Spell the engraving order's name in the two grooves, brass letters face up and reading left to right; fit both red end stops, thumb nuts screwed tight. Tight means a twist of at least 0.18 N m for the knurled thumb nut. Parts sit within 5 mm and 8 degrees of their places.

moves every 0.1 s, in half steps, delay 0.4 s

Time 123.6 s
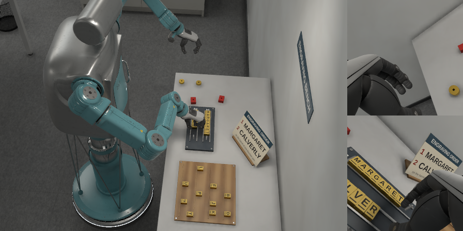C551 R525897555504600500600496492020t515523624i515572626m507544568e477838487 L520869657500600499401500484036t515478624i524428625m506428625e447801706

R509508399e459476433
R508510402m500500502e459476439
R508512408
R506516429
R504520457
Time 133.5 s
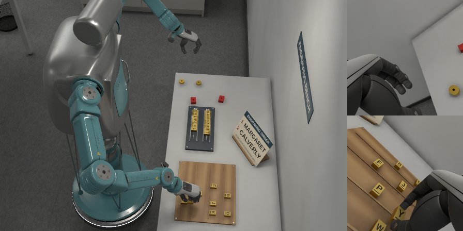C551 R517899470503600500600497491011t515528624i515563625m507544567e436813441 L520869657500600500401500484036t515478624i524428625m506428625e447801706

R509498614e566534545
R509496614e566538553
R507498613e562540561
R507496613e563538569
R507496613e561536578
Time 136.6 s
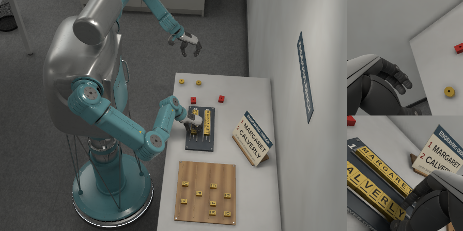C551 R523905561504600500600496491013t515527624i515564625m507545563e476843494 L521873651500600499401500484036t515478624i524428625m506428625e456804703

R486446433m500500506e491468430 L508560410499510498500
R482456412501504502500m500500507e479470416 L508562414499510498500
R480466406499506502500i500502500m500500506e468470416 L506560423499510498500
R479468404499508502500m500500505e461470418 L503556449
R479470404501508502500m500499503e455466420 L501548475500504500500
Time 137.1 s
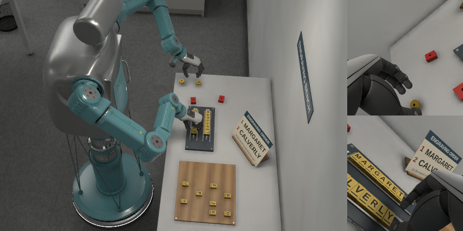C551 R522897557504600500600496491017t515524624i515568626m507544563e477839489 L523887630501600500400501490036t515478624i524428625m506428625e474812692

R479472404501510502500m499500502e452464423 L500528492
R479470404499510502500m499500502e447460428 L502508499
R479470404499510502500e440458432
R479470404501510502500m500500501e435456436
R479470404501510502500e430454442
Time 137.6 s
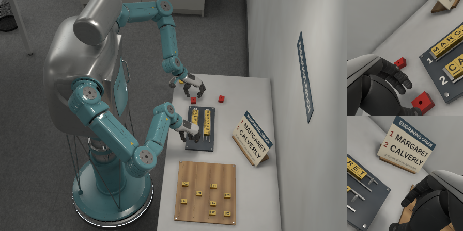C551 R516886530503600500599497485021t515522624i515572626m507543573e465829462 L524903613501600500400501497036t515478624i524428625m506428625e484824677

R481470401501510502500e426452449
R479472402499508502500e422450455
R479472404499508502500
R480470406500508500500
R481472410500508500500
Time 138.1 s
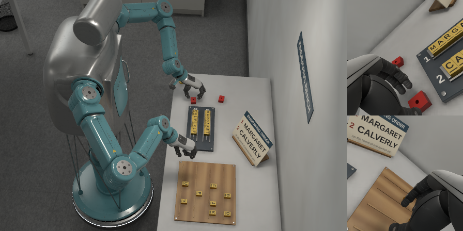C551 R511878504501600500597499476021t515522624i515572626m506543574e447816445 L524903613502600500400502497036t515478624i524428625m506428625e484823677

R484478425501508502500
R490484445
R495490470
hold
hold
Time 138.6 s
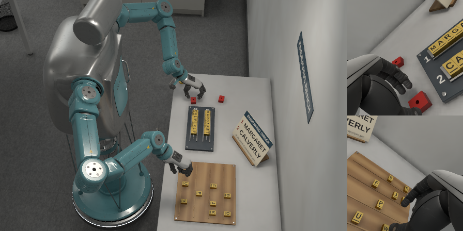C551 R506871480501600500595499469021t515522624i515572626m506543574e430806439 L524903613502600500400502497036t515478624i524428625m506428625e484823677

hold
L498512499500498500500
L497522497500496500500t500498500i500502500m500502500
L498524499t500496500i500504500m500504500
L500518500i500504500
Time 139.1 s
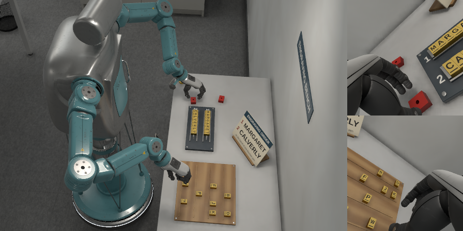C551 R504869473500600500595500468021t515522624i515572626m506543574e424803438 L524903613502600500400502497036t515478624i524428625m506428625e484823677

L500512500t500496500i500504500m500504500
Lt500497500i500504500m500504500
Lt500497500i500504500m500504500
L500500500t499500500i500504500m500504500
Lt500498500i500501500m501500500
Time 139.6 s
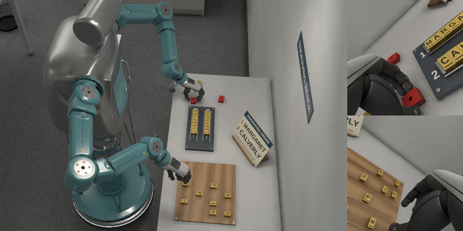C551 R504869473500600500595500467021t515522624i515572626m506543574e424803438 L524908613501600500400501495028t515474624i524432625m506432625e484827676

Lt500492498i500502499m500502499
L500496500t501485496i499504498m500504498
L499478498t501485496i499506498m499506498
L503460491i499508498m499507497
L509456460500502500500e525484478
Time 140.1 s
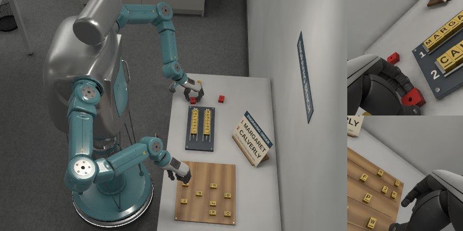C551 R504869473500600500595500467021t515522624i515572626m506543574e424803438 L524908613502600500400502496024t515473624i524435625m507434625e484827676

L515462425500504500500e541492448
L518476401500506500500m500507498e545504426
L520486394500508500500e541510415
L520494394500508500500e536510410
L522494393500508500500e529510408
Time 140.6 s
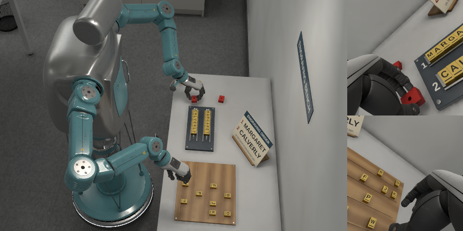C551 R504869473500600500595500467021t515522624i515572626m506543574e424803438 L525900607502600500400502497021t515471624i524435625m506435624e486824674

L522494393500508500500e522508406
L520494394499508498500e515506406
L519494396499508498500e507504406
L518496401500506500500e501502408
L515498418498504501500e498502423
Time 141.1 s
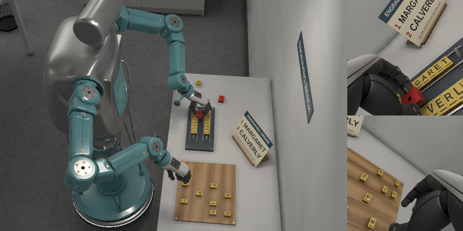C551 R504869473500600500595500467021t515522624i515572626m506543574e424803438 L531897576501600500400501504021t515471624i524435625m506435625e497826646

L512500442
L506500471499502498500
hold
hold
L502504501496498499500
